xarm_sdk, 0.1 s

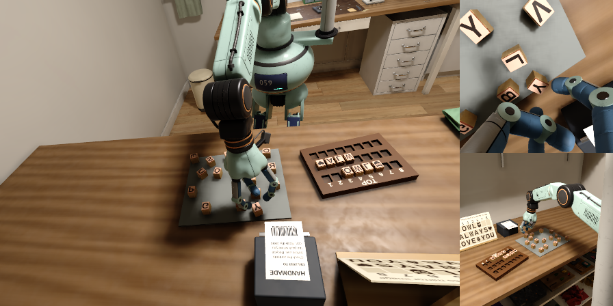R 710 97 882, 14 13 -98, 73 66 19, 38, tips 0 28 102, 25 14 147, -21 12 146. Camera 1024 230 1356, -64 -35 -68, -32 93 -17
arm.set_servo_cartesian([710.4, 97.0, 882.4, 169.0, 0.1, 132.0])
arm.set_gripper_position(228)
arm.move_thumb(0.0, 28.5, 102.4)
arm.move_index(24.8, 13.6, 146.8)
arm.move_middle(-21.2, 12.1, 146.3)

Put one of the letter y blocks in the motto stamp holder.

arm.set_servo_cartesian([710.8, 93.6, 866.2, 169.0, 0.1, 131.4])
arm.set_gripper_position(227)
arm.move_thumb(0.0, 28.3, 101.8)
arm.move_index(24.2, 13.7, 146.8)
arm.move_middle(-21.4, 12.1, 146.0)
